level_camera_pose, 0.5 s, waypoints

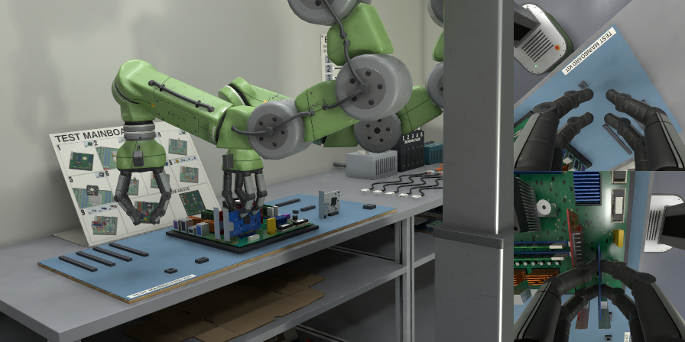R -40 312 1350, 1 100 -1, 71 -2 -70, 0, tips 19 -5 146, 18 6 146, -18 6 146, -18 -5 145. L -228 269 1159, 0 100 0, -100 0 -10, 15, tips 18 16 147, 18 -16 147, -18 -15 147, -18 15 146. Base. Camera 1258, -1 16 99, 100 4 0
R490578587501600499571498430000t500500500i500500500m500500500r500500500 L443567540500600500400500490015t500500500i500500500m500500500r500500500 B500500500

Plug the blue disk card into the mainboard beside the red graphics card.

R491582587502600498571497430000t500520489i500471483m500473483r500525485 L443567540500600501400500491015t500500499m500501499
